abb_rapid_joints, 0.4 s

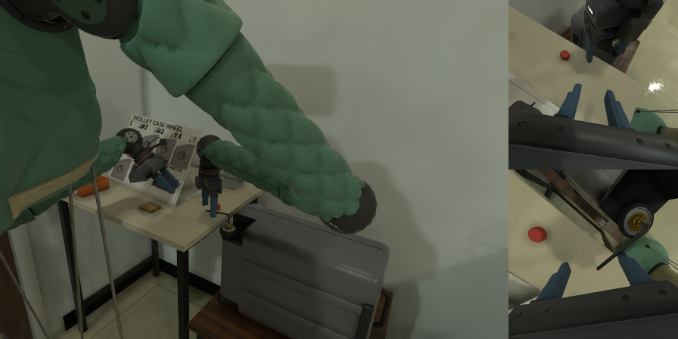R joints 35 38 -64 110 47 -91 -72, 606 -128 58, 0 0 -100, -74 -68 0, 80. L joints 2 9 -17 113 48 -85 126, 602 6 110, 12 -70 -70, -99 -17 0, 40. Torso joints 855. Base. Camera -261 -535 559, 90 27 -35, 31 -95 7
T_ROB_R: MoveAbsJ [34.6,38.4,-64.4,109.8,47.0,-90.8,-71.6], vmax, fine, tool0;
T_ROB_R: g_MoveTo 79.7;
T_ROB_L: MoveAbsJ [1.7,9.2,-17.4,113.0,47.9,-84.9,126.4], vmax, fine, tool0;
T_ROB_L: g_MoveTo 39.7;
Set_torso [855.2];
Set_base [0.0,0.0,0.0];

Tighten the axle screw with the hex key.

T_ROB_R: MoveAbsJ [36.6,41.4,-62.6,104.9,50.7,-87.7,-82.8], vmax, fine, tool0;
T_ROB_R: g_MoveTo 79.6;
T_ROB_L: MoveAbsJ [1.6,9.2,-17.4,113.1,47.8,-84.9,126.4], vmax, fine, tool0;
Set_base [0.1,0.1,0.0];
